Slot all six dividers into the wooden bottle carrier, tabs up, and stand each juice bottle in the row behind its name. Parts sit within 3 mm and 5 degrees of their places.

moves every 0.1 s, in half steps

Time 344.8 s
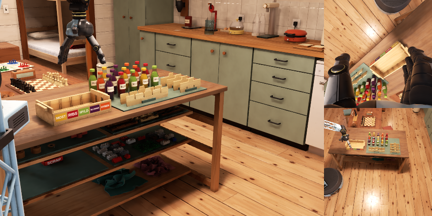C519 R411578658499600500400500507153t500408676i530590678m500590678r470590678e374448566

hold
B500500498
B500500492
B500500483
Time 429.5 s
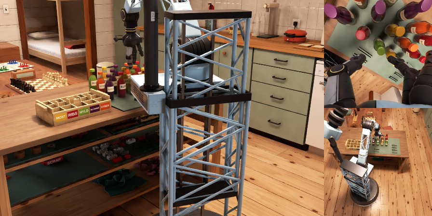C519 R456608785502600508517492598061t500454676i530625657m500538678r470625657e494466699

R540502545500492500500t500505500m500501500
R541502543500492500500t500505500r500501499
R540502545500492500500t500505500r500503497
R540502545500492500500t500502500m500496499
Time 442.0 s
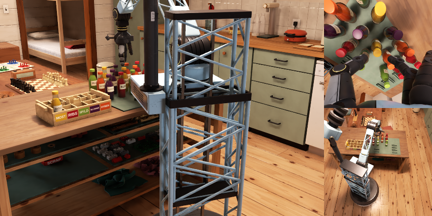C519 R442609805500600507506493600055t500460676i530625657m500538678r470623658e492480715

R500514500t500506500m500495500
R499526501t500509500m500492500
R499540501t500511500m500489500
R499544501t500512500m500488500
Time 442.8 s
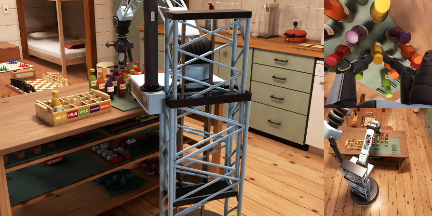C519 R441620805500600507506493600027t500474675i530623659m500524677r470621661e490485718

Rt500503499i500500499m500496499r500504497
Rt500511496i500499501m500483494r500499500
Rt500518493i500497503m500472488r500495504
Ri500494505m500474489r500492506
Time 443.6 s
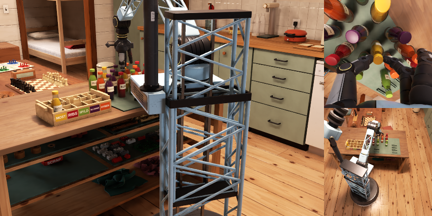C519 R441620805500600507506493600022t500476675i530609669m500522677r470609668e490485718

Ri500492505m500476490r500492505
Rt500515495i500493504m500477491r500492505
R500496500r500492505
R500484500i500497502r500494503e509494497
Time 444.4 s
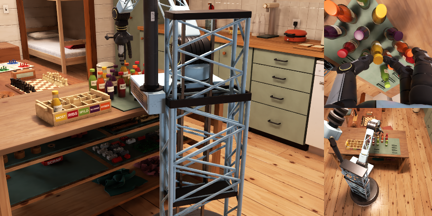C519 R441609804500600507506493600023t500476675i530599675m500522677r470597675e492479715

R488386481i500498501m500479492e514454456
R486386477
R482390473
R471408458i500498501r500499500
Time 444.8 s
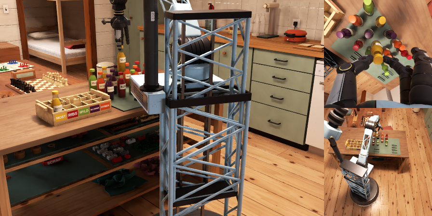C519 R437584799500600508506492600023t500476675i530597676m500522677r470596676e495470705

R458430438t500513496
R445462420r500499500
R438484409i500499500r500499500
R436498407
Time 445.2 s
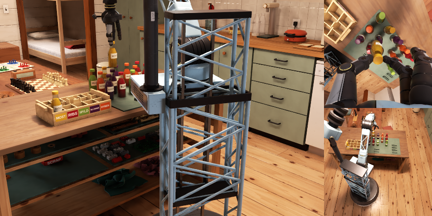C519 R426577782500600507506493600023t500476676i530596676m500522677r470595676e493463695

R436498407i500499500m500481492
R436496407
R437498405
R436502407t500512496i500499500m500482493
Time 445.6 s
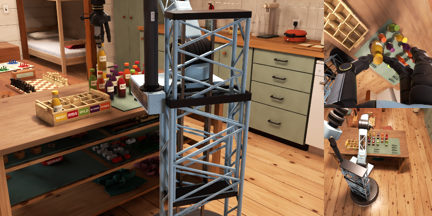C519 R413577763501600507506492600023t500476676i530595676m500522677r470594676e489460686

R436504407
R436508407
R436510407
R437510405
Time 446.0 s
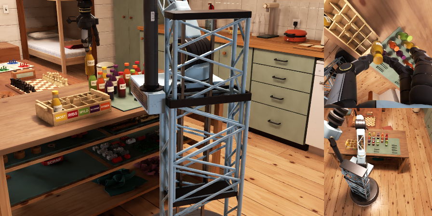C519 R400579744501600507506493600023t500476676i530594676m500522677r470594676e484458679

R437510405
R436510407
R437512408
R437512408499500501500
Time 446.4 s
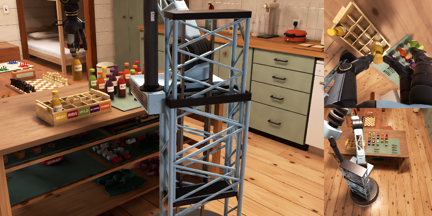C519 R386582724501600507506493600023t500476676i530594676m500522677r470594676e478459672

R438510407e471508481
R437510405
R437512405
R437512405
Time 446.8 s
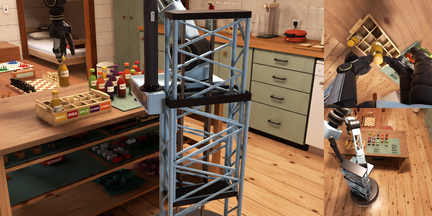C519 R375585707501600507506493600023t500476676i530594676m500522677r470594676e471461668

R438512409
R445526420
R455544432
R471552458
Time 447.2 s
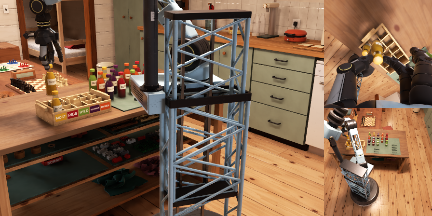C519 R363592689501600507506493600023t500476676i530594676m500522677r470594676e462465663

R489548483
R499528499
hold
hold
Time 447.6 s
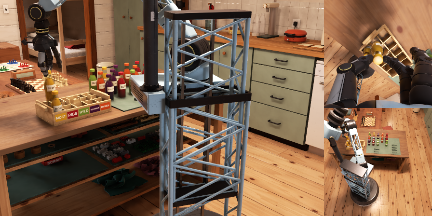C519 R362598688501600507506493600023t500476676i530594676m500522677r470594676e458467663

R503496500
R501500501
R499508499
R499520496499500501500
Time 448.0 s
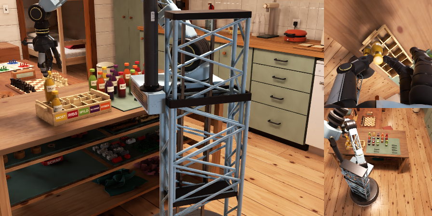C519 R361599688500600507506493600023t500476676i530594676m500522677r470594676e458468663

R499534496
R500546500
R500552500
R500552500500500500500
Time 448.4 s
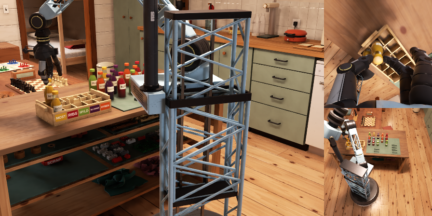C519 R361609688500600506506494600023t500476676i530594676m500522677r470594676e454471665

R500546500
R500542500
R500532500
R503522500
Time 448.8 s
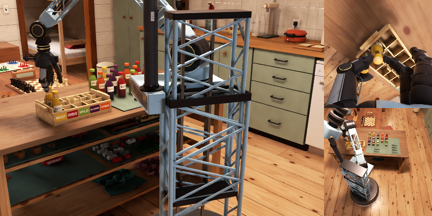C519 R361618688500600506506494600023t500476676i530594676m500522677r470594676e450475666

R503512500
R503506500
R500502500
R500500500
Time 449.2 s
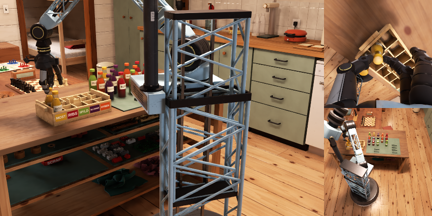C519 R361619688500600506506494600023t500476676i530594676m500522677r470594676e449476666

hold
hold
hold
hold
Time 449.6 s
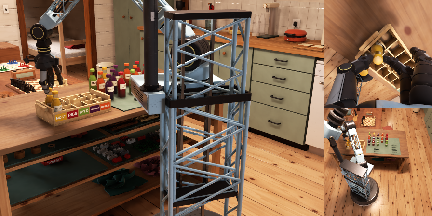C519 R361620688500600506506494600023t500476676i530594676m500522677r470594676e449476666

R503496500
R504496499
hold
R503496500
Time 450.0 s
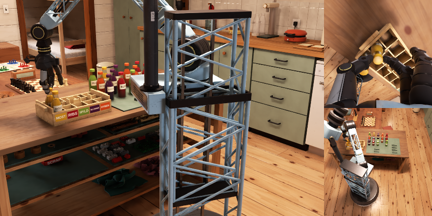C519 R362619688500600506506494600023t500476676i530594676m500522677r470594676e449476666

hold
hold
hold
R500506500t500506498m500491497
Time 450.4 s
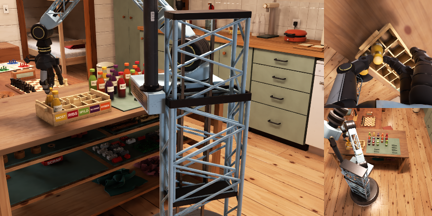C519 R362619688500600506506494600023t500476676i530594676m500522677r470594676e449476666

R500510500t500500501m500499500
Rt500499500m500501500
hold
Rt500499500m500500499
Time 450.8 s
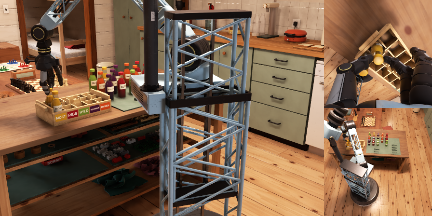C519 R362620688500600506506494600027t500475676i530594676m500524678r470594676e449476666

R501498499t500498500m500500499
R503478500t500494500i500502499m500504500r500502499e513490505
R504456507t500490499i500515492m500509500r500515492
R516446534t500488499i500520489m500514500r500520489
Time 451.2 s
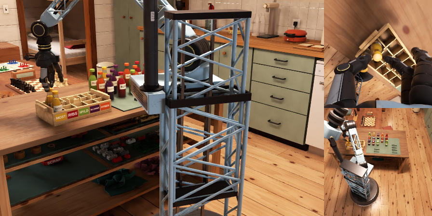C519 R362615689500600506506494600038t500468676i530601673m500530678r470601673e451474667

R527452563t500489500
R538472589t500493500i500514490m500506500r500515490
R542488599i500512491r500512491
R543498603i500510492m500500501r500510492
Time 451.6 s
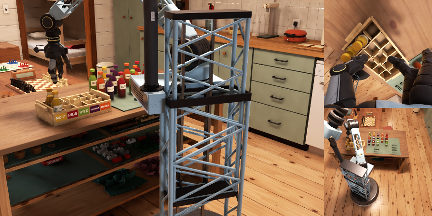C519 R370610707500600506506494600055t500460676i530620661m500538677r470621660e458471673

R544500604
R544500604501500499500
R544500604
R543498603i500501499
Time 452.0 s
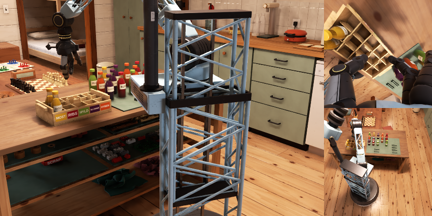C519 R377610725500600506506494600056t500460676i530624657m500538678r470624657e462472682

R544498604
R544498604
R543498606e524516551
R544500604e526518553
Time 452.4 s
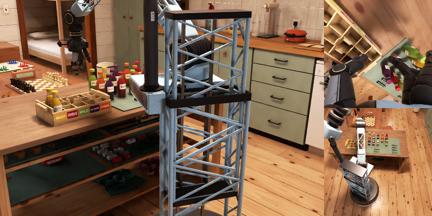C519 R387610750500600506506494600056t500460676i530625657m500538678r470624657e467475692

R544500604e524520549
R543498603e522522546
R543498603e520524547
R543498603e520526547
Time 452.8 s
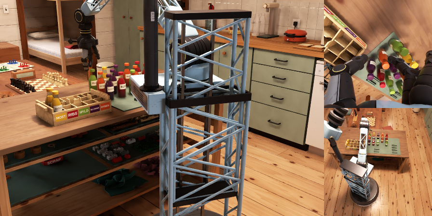C519 R396609771500600506506494600056t500460676i530625657m500538678r470624657e472479702

R543500603e520528547
R543500603e520532547
R543498603e517534547
R543498600e519536546
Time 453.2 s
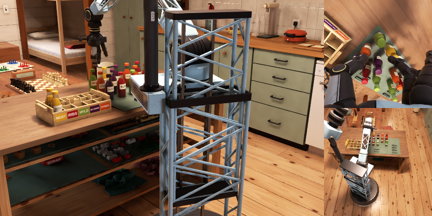C519 R404609790500600506506494600055t500460676i530625657m500538678r470624657e476486712

R540500594503500500500e516536543
R532500577e512532536
R524500557e508524526
R512498527e504514513
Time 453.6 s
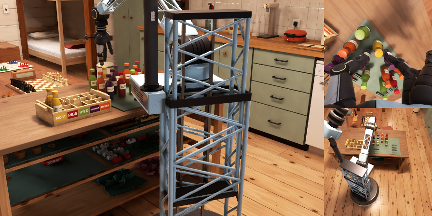C519 R411609807500600507506493600056t500460676i530625657m500538678r470624657e478493720

R504498510e503504503
R500498500
hold
R500504500t500502500m500498500
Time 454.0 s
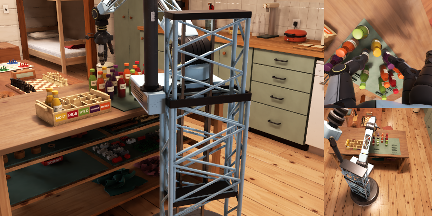C519 R411609807500600507506493600056t500460676i530625657m500538678r470624657e479494720

R500514500t500505500m500494500
R500528500t500508500m500491500
R500540500t500511500m500489500
R500544500500502500500t500512500m500488500
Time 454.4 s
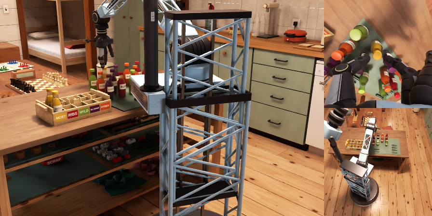C519 R411615807500600507506493600038t500468676i530625657m500529678r470624657e478496722

R500536500t500512500m500493500
R500524500t500505499i500498502m500491498r500499501
R500512500t500501500i500500501m500498500r500500499
Rt500502499m500495498
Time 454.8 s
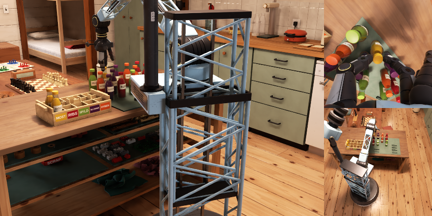C519 R411620807500600507507493599026t500474676i530625657m500523678r470623658e477498723

Rt500509497i500495504m500487495r500497502
Rt500516495i500493506m500477491r500494505
Rt500519493i500492507m500474489r500493506
Ri500494505m500473489r500492506
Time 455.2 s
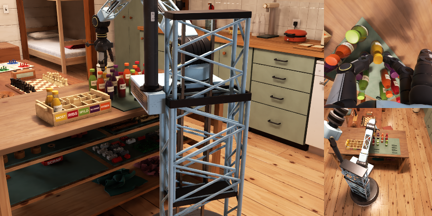C519 R411620807500600507507493600022t500476675i530615665m500522677r470618662e477498723

Rt500517494i500495504m500474490r500492506
Rt500516494i500495504m500475490r500492505
Rr500492505
R500498500t500515495i500497502m500476491r500492505
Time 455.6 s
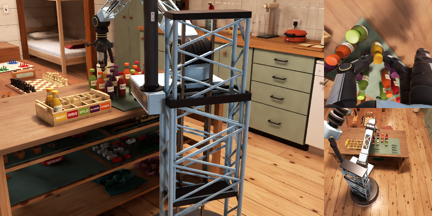C519 R411620807500600507507493600022t500476675i530609669m500522677r470610668e477498723

R501484499m500477491r500492505
R501464499r500493504
R497430494t500515495m500478492r500492504
R495406489t500514495m500479492r500493504
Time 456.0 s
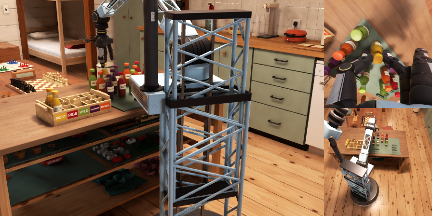C519 R410611807500600507507493599023t500476675i530606672m500522678r470600673e478495721

R491388481t500513495m500480492r500494503
R489384477r500496502
R485382473t500512496m500481493
R480390464
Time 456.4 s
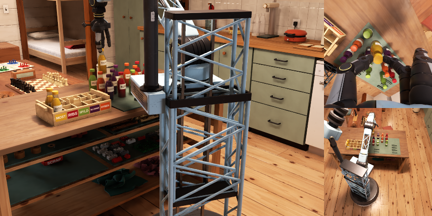C519 R408588802500600508507492599023t500476675i530606672m500522678r470595676e480485713

R470410446m500482493
R459436426
R450466410t500511496e491466456
R444488401
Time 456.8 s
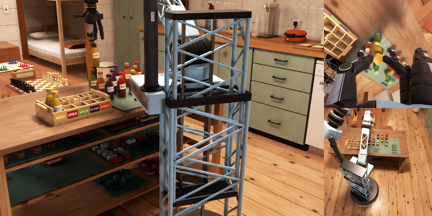C519 R399577786500600508507492599023t500476676i530606672m500522678r470595676e479477704

R444504398
R443508397
R443508397
R444508398
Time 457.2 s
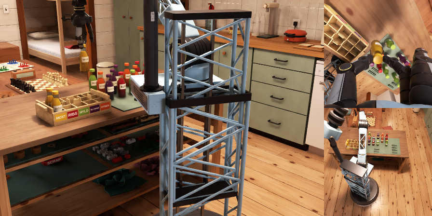C519 R388579765500600508507492599023t500476676i530606672m500522678r470595676e475472695

R444510398
R444512398
R444510398
R443508400
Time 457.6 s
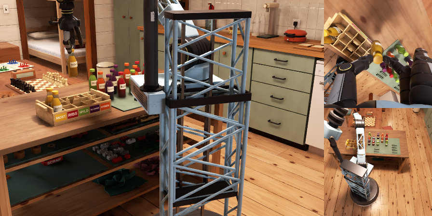C519 R376582744501600508507492599023t500476676i530606672m500522678r470595676e470470686

R444508398
R444510398
R444510398m500483494
R444510398
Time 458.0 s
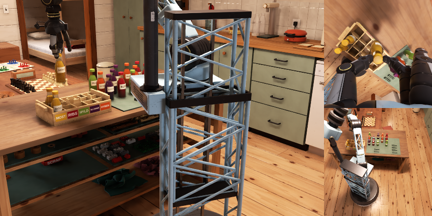C519 R366584726501600508507492599023t500476676i530606672m500522678r470595676e463470678

R444510398e470508471
R447514401499498501500
R451528411
R458542424
